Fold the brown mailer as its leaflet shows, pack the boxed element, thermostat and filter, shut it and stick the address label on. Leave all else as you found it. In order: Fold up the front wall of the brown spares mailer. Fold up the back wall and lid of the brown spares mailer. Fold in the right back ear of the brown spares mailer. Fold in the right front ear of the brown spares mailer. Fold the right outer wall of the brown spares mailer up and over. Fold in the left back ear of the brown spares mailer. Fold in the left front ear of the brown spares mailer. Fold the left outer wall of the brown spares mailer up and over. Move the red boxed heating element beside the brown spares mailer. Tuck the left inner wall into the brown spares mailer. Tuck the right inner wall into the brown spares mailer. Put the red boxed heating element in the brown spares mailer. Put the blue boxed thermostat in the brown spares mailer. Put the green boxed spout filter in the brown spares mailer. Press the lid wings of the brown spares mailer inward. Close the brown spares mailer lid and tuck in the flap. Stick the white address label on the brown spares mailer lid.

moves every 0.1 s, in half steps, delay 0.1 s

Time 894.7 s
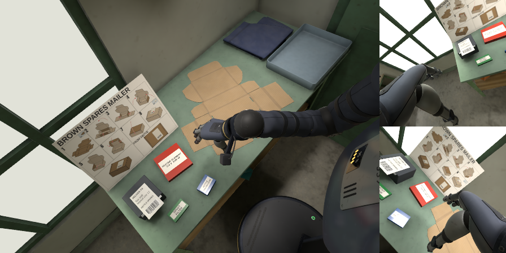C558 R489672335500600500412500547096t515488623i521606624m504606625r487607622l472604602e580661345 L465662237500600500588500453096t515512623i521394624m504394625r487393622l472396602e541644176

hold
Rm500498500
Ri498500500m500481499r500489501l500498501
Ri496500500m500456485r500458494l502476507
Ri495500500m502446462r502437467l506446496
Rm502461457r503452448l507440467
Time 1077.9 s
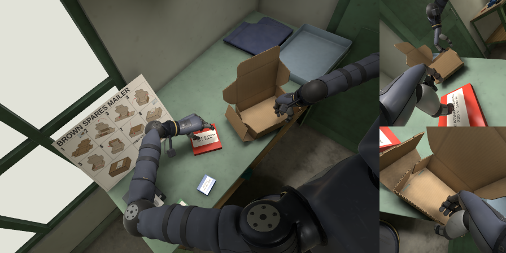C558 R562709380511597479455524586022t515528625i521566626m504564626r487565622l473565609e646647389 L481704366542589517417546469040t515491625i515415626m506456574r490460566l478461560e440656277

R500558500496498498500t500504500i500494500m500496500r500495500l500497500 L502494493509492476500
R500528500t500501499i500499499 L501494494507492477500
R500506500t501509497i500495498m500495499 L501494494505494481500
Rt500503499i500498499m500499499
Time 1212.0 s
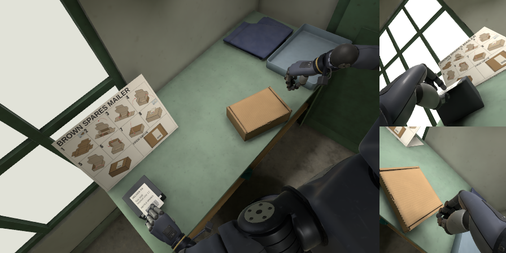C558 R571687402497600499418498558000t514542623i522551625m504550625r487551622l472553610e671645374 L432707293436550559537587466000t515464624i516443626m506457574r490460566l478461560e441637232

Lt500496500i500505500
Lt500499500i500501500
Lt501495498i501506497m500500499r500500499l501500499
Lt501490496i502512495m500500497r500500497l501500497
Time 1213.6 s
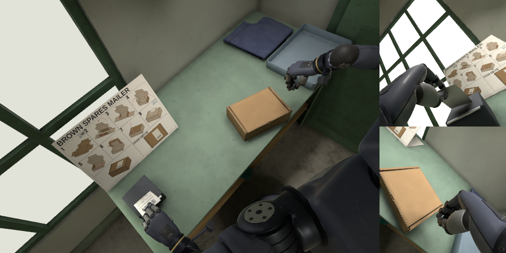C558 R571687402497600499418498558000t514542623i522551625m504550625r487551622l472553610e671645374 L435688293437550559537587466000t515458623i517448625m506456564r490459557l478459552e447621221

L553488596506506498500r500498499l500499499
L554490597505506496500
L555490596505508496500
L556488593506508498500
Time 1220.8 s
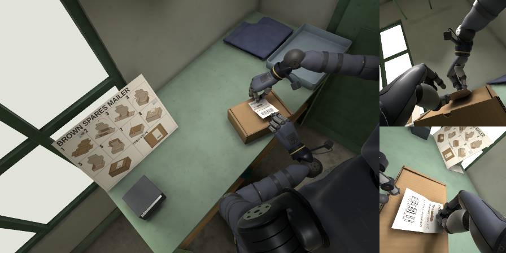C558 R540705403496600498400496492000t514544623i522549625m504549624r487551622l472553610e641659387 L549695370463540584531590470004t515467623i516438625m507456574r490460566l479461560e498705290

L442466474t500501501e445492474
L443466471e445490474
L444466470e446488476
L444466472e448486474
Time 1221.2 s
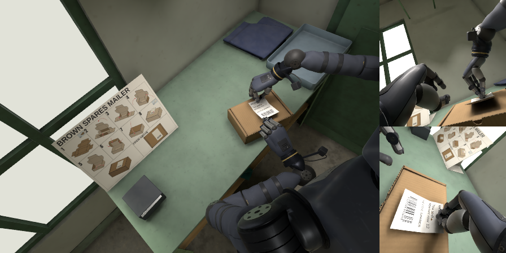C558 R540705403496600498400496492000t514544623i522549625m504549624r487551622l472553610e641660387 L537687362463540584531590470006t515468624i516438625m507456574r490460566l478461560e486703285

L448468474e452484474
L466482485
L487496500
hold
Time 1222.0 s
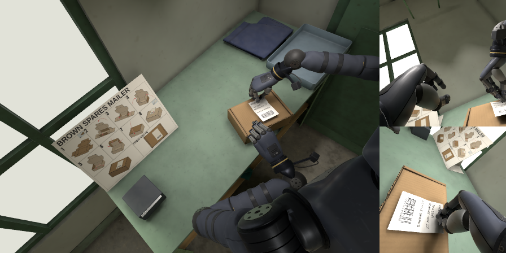C558 R540705403496600498400496492000t514544623i522549625m504549624r487551622l472553610e641659387 L529681356463540584531590470005t515468624i516438625m507456574r490460566l478461560e479700281

L495506514
L495506516
hold
hold
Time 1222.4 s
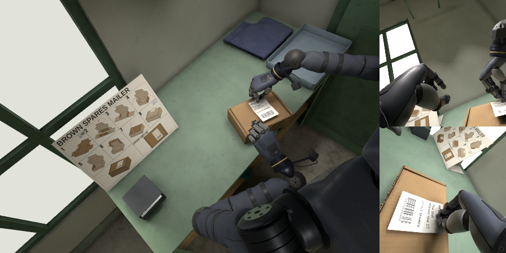C558 R540705403496600498400496492000t514544623i522549625m504549624r487551622l472553610e641659387 L528682358463540584531590470005t515468624i516438625m507456574r490460566l478461560e479700282

hold
R509524506
R511508502
R515502483
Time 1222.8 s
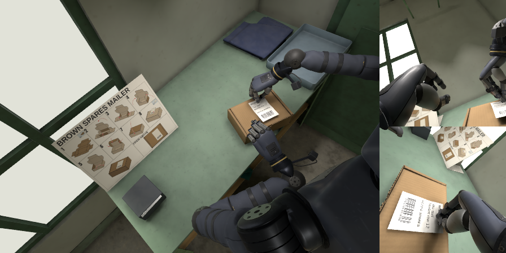C558 R541705403497600498400497492000t514544623i522550626m504549624r487551622l472553610e641659387 L528682358463540584531590470005t515468624i516438625m507456574r490460566l478461560e479700282

R521500464500502497500
R522500453
R518502454500502500500
R513518465
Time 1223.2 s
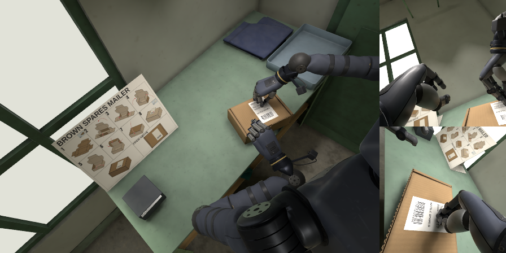C558 R544704396498600498400498493000t514544623i522550626m504550624r487551622l472553610e646659385 L528682359463540584531590470005t515468624i516438625m507456574r490460566l478461560e479700282

R510532477
R508532487t502507498i499495498m500498500
R509528488496500495500t503510496i499493497m500497499
R511512482
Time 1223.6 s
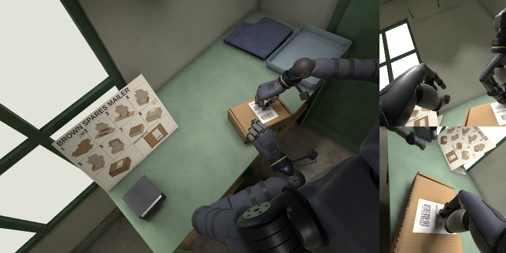C558 R545705392496600499400496494000t513544623i521549625m504549624r487551622l472553610e649659384 L528682358463540584531590470005t515468624i516438625m507456574r490460566l478461560e479700282

R515496473
R519492465
R520496460m501497499
R515518466
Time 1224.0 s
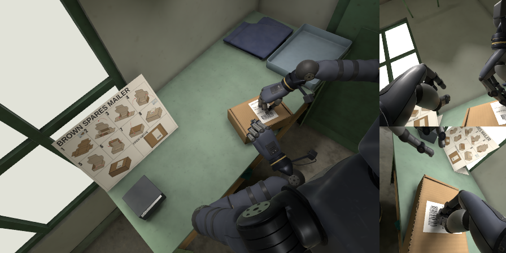C558 R549704385499600497400498494000t514545623i522550626m503550625r487551622l472553610e653659382 L528682359463541584531590470005t515468624i516438625m507456574r490460566l478461560e479700282

R508536481
R504532492
hold
hold
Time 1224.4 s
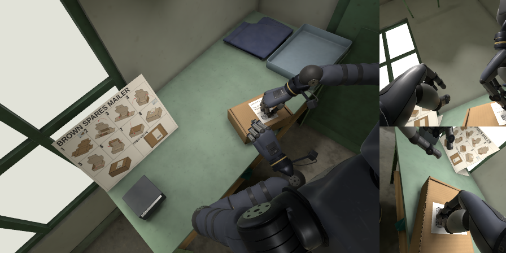C558 R549705384497600499400497494000t513544623i521549625m504548624r487551622l472553610e654660381 L528682358463540584531590470005t515468624i516438625m507456574r490460566l478461560e479700282

hold
hold
R514494495i499494497m500499499l500501500 Lt500505500i499495500
R526458498t502502499i500502500m500505501r500506501l499506500 Lt500513500i499487500
R539428508t502486501i500514501m500516501r500512501l499515501e534454499
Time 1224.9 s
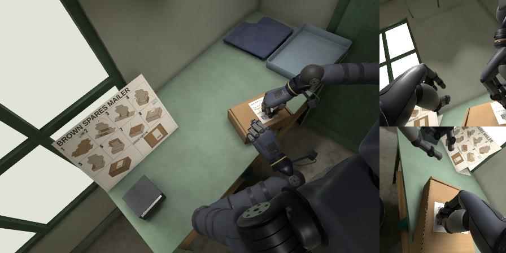C558 R551704383499600497400498494000t514544622i522550625m504550625r487551622l473553610e654659381 L528682359463541584531590470010t515471624i515436625m507456574r490460566l478461560e479700281

R555426513t501475502i501522500m499519501r500522500l500520500e550446490 Lt500508500i500492500
R567434515t501477502i499518500m500519500r501517499
R570440520i499512500m500512500r500512499l501509499
R571444521t500495500i499505500l500505499
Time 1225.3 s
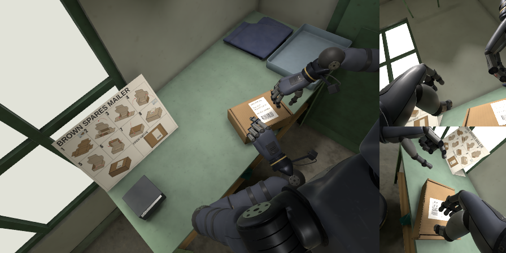C558 R563689386498600498400498494035t515522624i521571626m503571625r488573622l472573610e664649379 L528682359463540584531590470025t515481624i515425625m507456574r490460566l478461560e479700282

R571444521r500502500
R572444518
R566448518
R541468511
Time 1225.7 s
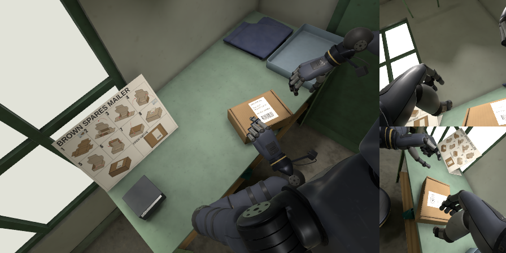C558 R580675390498600498400498494041t515519624i521575626m504575625r488576621l472577609e679638369 L528682359463540584531590470026t515481625i515425625m507456574r490460566l478461560e479700282

hold
hold
R498502501
hold
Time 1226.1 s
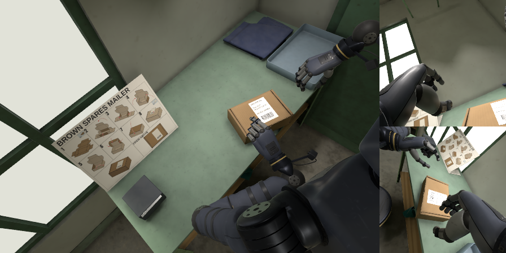C558 R582674391498600497400498494041t515519624i521575626m504575625r488576621l472577609e680637368 L528682359463541584531590470026t515481625i515425625m507456574r490460566l478461560e479700281

hold
L500500497
L501498494
L502498493
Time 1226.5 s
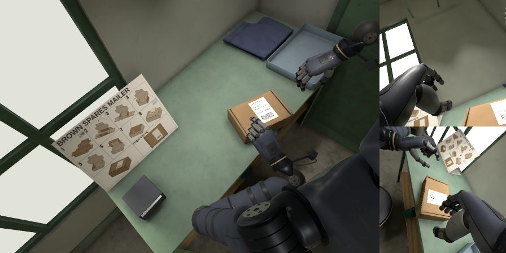C558 R582674391499600497400498494041t515519624i521575626m504575625r488576621l472577609e680637368 L528682358463541584531590470026t515481625i515425625m507456574r490460566l478461560e479700281

L502498496
L500498497
hold
hold
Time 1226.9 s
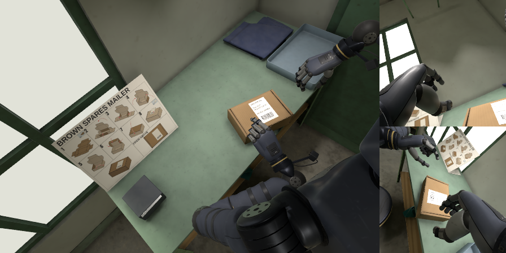C558 R582674391499600497400498494041t515519624i521575626m504575625r488576621l472577609e680637368 L528681357463541584531590470026t515481625i515425625m507456574r490460566l478461560e479700281

hold
hold
hold
hold
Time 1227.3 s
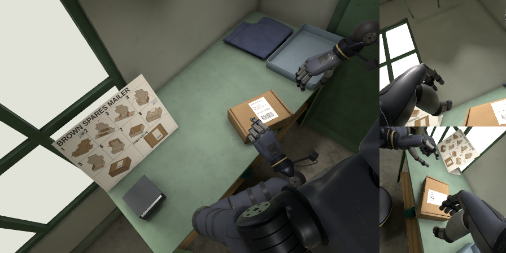C558 R582674391499600497400498494041t515519624i521575626m504575625r488576621l472577609e680637368 L528682357463541584531590470026t515481625i515425625m507456574r490460566l478461560e479700281

hold
hold
hold
hold
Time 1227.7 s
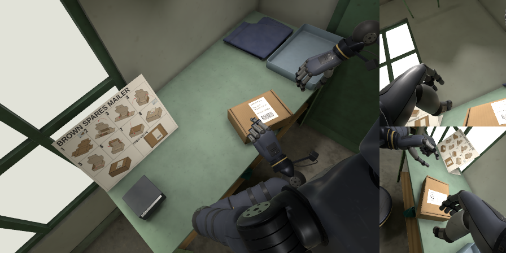C558 R582674391499600497400498494041t515519624i521575626m504575625r488576621l472577609e680637368 L528682357463541584531590470026t515481625i515425625m507456574r490460566l478461560e479700281

done
